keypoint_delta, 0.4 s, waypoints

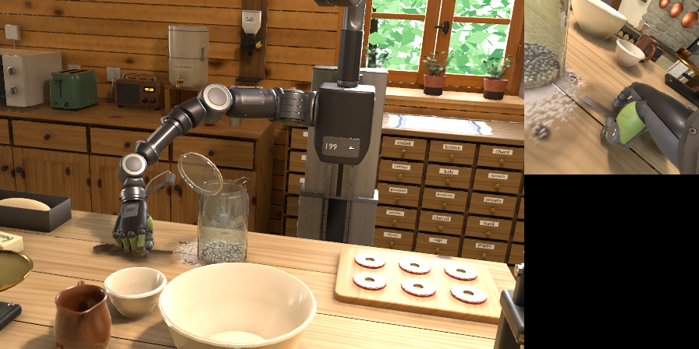R -245 558 1132, 26 97 -1, -5 0 -100, 14, tips 19 30 97, 21 70 97, 7 50 69, -12 47 61, -26 43 55. Camera 558, 1 29 96, 100 -5 0

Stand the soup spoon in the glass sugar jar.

R572496497439507507439507498t500500500i500500500m500500500r500500502l500500502
